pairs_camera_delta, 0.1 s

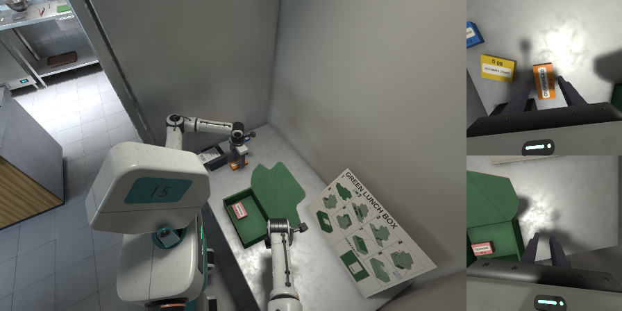R 173 374 863, 15 60 78, 12 77 -62, 29. L 32 35 1292, 4 62 78, 47 68 -56, 72. Base. Camera 1066, -4 -62 -78

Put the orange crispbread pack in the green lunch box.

R: position x=+0 y=+0 z=+0 | L: position x=+0 y=+8 z=+10 rotation rx=+0.2 ry=+0.3 rz=-0.2 grip=-3 | base forward=+0 left=+0 turn_left=+0.0
